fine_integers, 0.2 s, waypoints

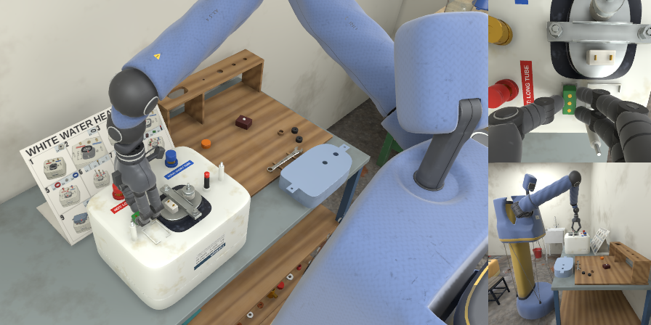R 575 187 236, -2 0 -100, -100 -3 2, 14, tips 0 -19 176, 15 18 178, -15 18 178. Base. Camera -84 528 1113, 50 -52 -70, -67 -74 7
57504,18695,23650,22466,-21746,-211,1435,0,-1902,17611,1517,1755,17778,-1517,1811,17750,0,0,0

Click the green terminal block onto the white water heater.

57538,18672,24160,22462,-21745,-210,26,0,-543,17091,1517,660,17369,-1517,769,17389,2,-69,0
